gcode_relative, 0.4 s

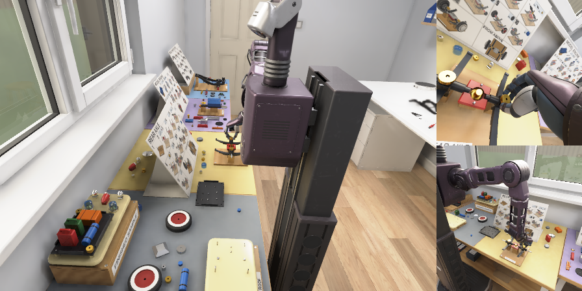R 143 -506 92, 1 0 -100, 96 -28 1, 13, tips 13 27 104, 20 53 105, 5 51 104, -8 35 48, -18 34 43. Base. Camera 166 685 734, 3 -86 -50, -100 -6 3

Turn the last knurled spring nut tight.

G91 G1 X-0.2 Y0.1 Z0.0 A0.3 B0.1 C-33.3 S0.4
M100 (middle) 0.0 1.1 0.3
M100 (ring) -0.9 0.7 -0.6
